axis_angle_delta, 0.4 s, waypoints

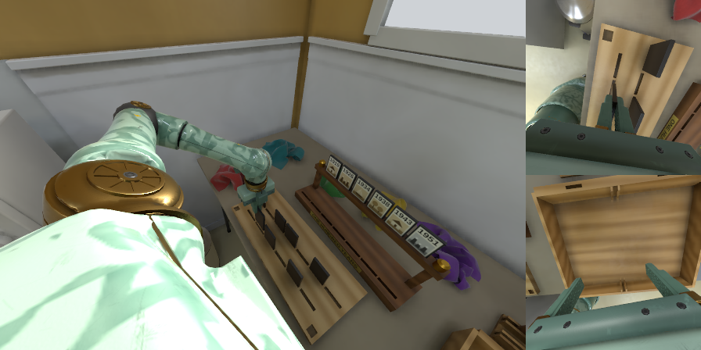R 351 -355 981, 1 0 -100, 1 -100 0, 110. L 328 389 882, 0 1 -100, 99 -12 0, 7. Base. Camera 107 66 1406, 45 58 -68, 79 -61 0

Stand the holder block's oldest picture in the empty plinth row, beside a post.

right position: 0.0 0.0 0.0
left position: 4.4 -0.8 7.9; rotation: -0.01 0.00 1.00 34.0; gripper: 0.0
